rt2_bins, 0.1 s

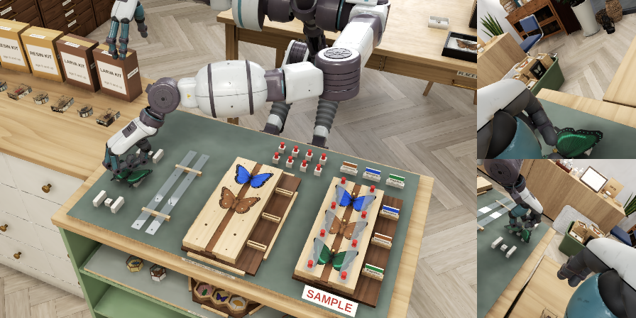R 540 -428 233, 0 0 -100, 100 0 0, 119, tips 21 -14 152, 30 130 154, 6 130 155. L 877 -264 51, 3 -3 -100, -80 59 -4, 3, tips 24 -41 133, 27 -76 135, 9 -54 93. Base. Camera 1681 392 988, -69 -28 -67, -38 93 0

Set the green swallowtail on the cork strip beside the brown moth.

0 128 128 128 128 128 128 0 128 128 128 128 128 128 128 128 128 128 128 128 128 128 128 248 128 128 128 128 128 128 128 128 128 128 128 128
